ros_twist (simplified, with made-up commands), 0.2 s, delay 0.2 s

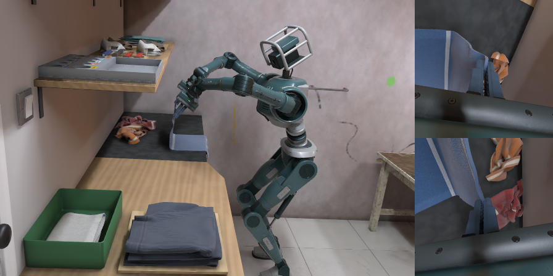R 603 -113 1008, 58 1 -81, 81 1 58, 3. L 602 123 994, 58 0 -81, 81 1 58, 4. Base. Camera 559 2081 1516, -6 -95 -31, -100 4 6

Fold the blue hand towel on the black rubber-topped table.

right_twist: {linear: {x: -0.157, y: 0.000, z: -0.103}, angular: {x: -0.01, y: -0.16, z: 0.00}}
right_gripper: {position: 0.000}
left_twist: {linear: {x: -0.140, y: -0.003, z: -0.098}, angular: {x: 0.00, y: -0.16, z: 0.00}}
left_gripper: {position: 0.007}
cmd_vel: {linear: {x: 0.000, y: 0.000}, angular: {z: 0.00}}
